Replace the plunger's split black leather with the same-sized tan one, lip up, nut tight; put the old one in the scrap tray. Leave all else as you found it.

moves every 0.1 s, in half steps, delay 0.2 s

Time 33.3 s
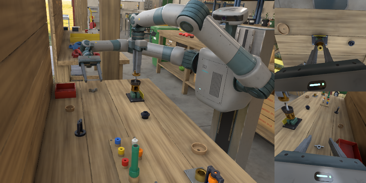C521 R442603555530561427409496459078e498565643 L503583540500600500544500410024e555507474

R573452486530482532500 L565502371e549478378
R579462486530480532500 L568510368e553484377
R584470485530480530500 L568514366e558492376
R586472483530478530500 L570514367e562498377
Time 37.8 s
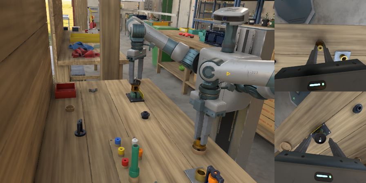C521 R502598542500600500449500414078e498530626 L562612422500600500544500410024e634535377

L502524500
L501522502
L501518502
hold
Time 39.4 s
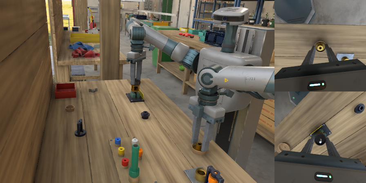C521 R502600542500600500450500414050e498532627 L562618422500600500544500410060e633538376

R496432501e513470497 L502500500
R473436502e509478496 L502514500e496500501
R442448503 L502528500
R408476505500496500500 L502528500
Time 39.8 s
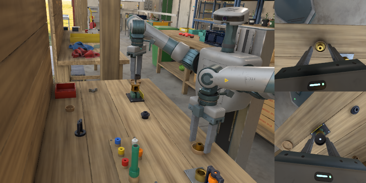C521 R502591542500600500450500414050e500528627 L562618422500600500544500410069e633538376

R383502508500488502500
R368524510501480502500e476536488
R362532509501472502500e474538481 L501500502500500500475
R360538508501466502500e473536475
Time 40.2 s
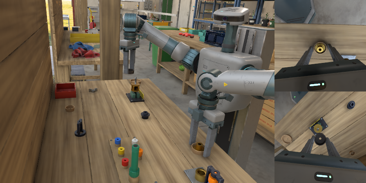C521 R490585542501600499452500413050e499528626 L563622422500600500544500410069e633539376

R360538508500464502500e472538471
R360540508499462504500e471538465
R360540510499462504500e471536458
R360540508499462504500
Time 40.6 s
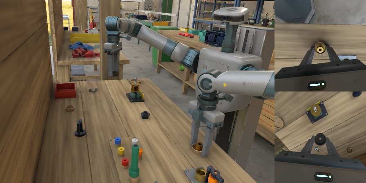C521 R468591543501600500467500406050e495534623 L563622422500600500544500410052e633539376

R360538508500462502500
R360538508501462502500 L502498500500500500490
R360540508501464504500
R360540508501468504500
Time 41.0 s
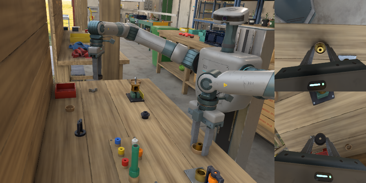C521 R446597545501600499487500401050e491540616 L563622422500600500544500410051e633539376

R362540509499474504500
R371538507
R386534506
R413526504
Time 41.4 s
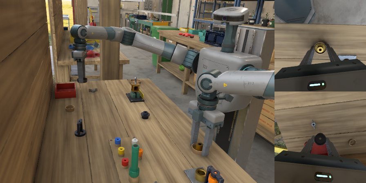C521 R424603546502600500504500400050e486545603 L563622422500600500543500410054e633539376

R437518504
R465510502
hold
hold
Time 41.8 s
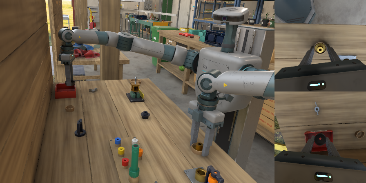C521 R408608547501600499508499400050e483551585 L563622422500600500543500410055e633539376

hold
hold
hold
hold
hold
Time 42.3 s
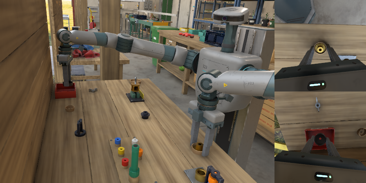C521 R405609547500600500508500400050e483552582 L563622422500600500543500410055e633539376

hold
R506498501
hold
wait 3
R501512502 L500478500
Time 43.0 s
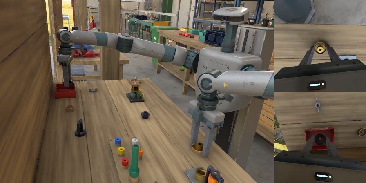C521 R406609547500600500508500400050e483552582 L563622422500600500543500410055e633539376

R500528502 L500452502
R500550502 L499414506
R500562502 L494388515e501448521
R501558502 L482386543
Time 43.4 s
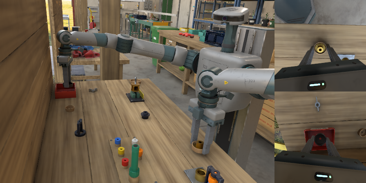C521 R405611547500600500508500400050e483552582 L563618422500600500544500410055e633538376

R501544502500500500518 L465398572
R503526503 L452426600
L442448616e390422556
L438464625e382428565
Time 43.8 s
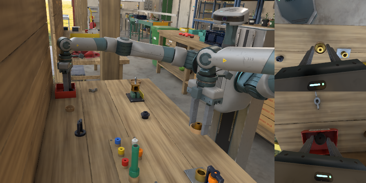C521 R405620547500600500508500400068e482557584 L559601428500600500544500410055e631529380

L437472629e380432573
R503492503 L436474631e381440579
R504484501 L435474631e384448584
R502472500 L436474631e389454589
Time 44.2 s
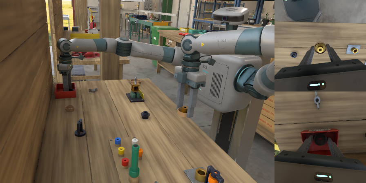C521 R405621547500600500508500400068e482558584 L549596448501600499544499410055e614516390

R504462501 L436474631e392460594
R504452501 L436474631e397464599
R508444502 L436474631e402470602
R518442504500508500500 L435474629e406476605
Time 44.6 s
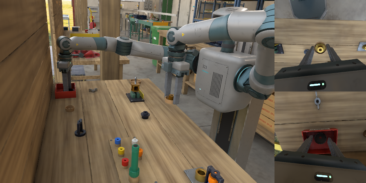C521 R405617547500600500508500400068e482556583 L539592468501600500544499410055e596508404

R531444509500516500500 L437474629e411482609
R546456515500530500500 L437474629e417486610
R558470518500540500500e509470582 L437474629
R565484519500546500500 L437476629
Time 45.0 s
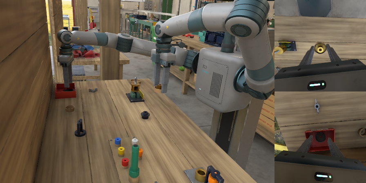C521 R407609548500600500503500400068e483552585 L528588489501600500544500410055e581503421

R569490520500550500500 L437478629
R569496520500550500500 L437482629
R570496518500552500500 L437484629e436514625
R570498518500552498500 L437490629e441520630
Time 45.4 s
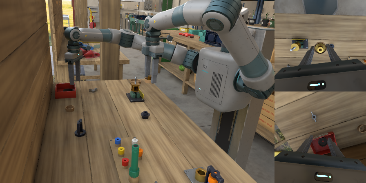C521 R417606551499600500478500402068e485547600 L518584509501600500543499410055e569501440

R569496520499552498500 L437496627e445526631
R569498520499550498500 L442508618
R569500520498550500500 L450520601
R564508517500550500500 L465528572
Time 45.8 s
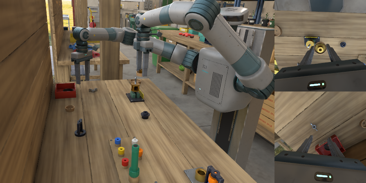C521 R427606554499600500452500412068e488545612 L508583530501600500544499410055e560504460

R558516516500552498500 L480530543
R543524510500552498500e510504529 L492522519
R531526507500552498500 L499512506
R519526505500550500500
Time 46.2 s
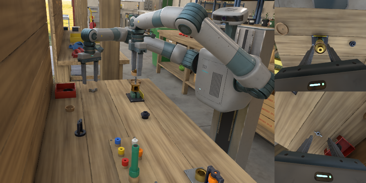C521 R436608557499600500430500429068e491545622 L502588542501600500544500410055e554509474

R512522503500550500500
R506518501500542500500
R504514501500534500500
R504510499500522500500
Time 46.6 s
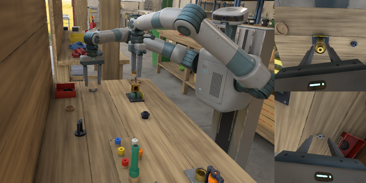C521 R439612558499600500413500451068e492545625 L502589542500600500544500410055e553510474

hold
R502500499
hold
hold
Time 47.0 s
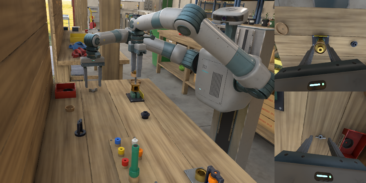C521 R439614558500600500407500462068e492546625 L502589542500600500543500410055e553510474

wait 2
R502496499 L505498497
R500494498
hold
R502496499
hold
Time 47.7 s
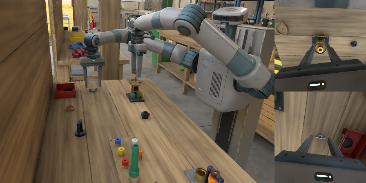C521 R439614558500600500407500462068e492546625 L502589542500600500544500410055e553510474

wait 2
R502514499 L502500499
R502532499500498500500 L502504499
R502544499 L502512499
R502544500500496500500 L504518499
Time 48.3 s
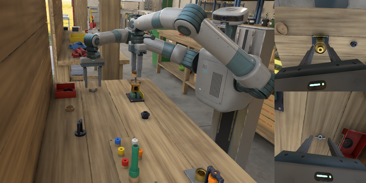C521 R439615557500600500407500462068e492546625 L502589542500600500543500410055e553510474

R504530501 L504528499
L504534499e491514504
R504504499 L502540499
L502542499
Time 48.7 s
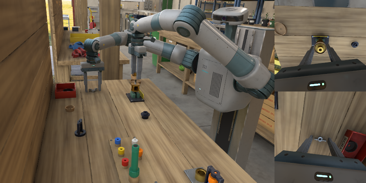C521 R439622558500600500408500461068e491550625 L502593542500600500543500410055e552511474

L502536499
L502526500
L502514500
hold
